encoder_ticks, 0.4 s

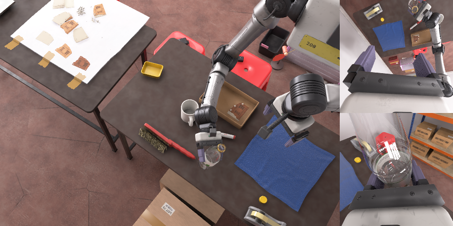R joints 12 21 -16 95 61 -36 128, 587 -169 161, 74 60 -29, 67 -72 21, 60. L joints 122 6 -102 69 -57 94 30, 541 -30 580, 1 -1 -100, -51 -86 1, 94. Torso joints 406. Camera 991 -92 1359, -36 -24 -90, -56 83 0
2189,2281,1867,3134,2745,1643,3505,60,3441,2116,890,2833,1399,3115,2395,94,406

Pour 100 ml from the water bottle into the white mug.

2095,2386,1931,3200,2792,1701,3449,57,3441,2115,889,2833,1399,3114,2395,94,406
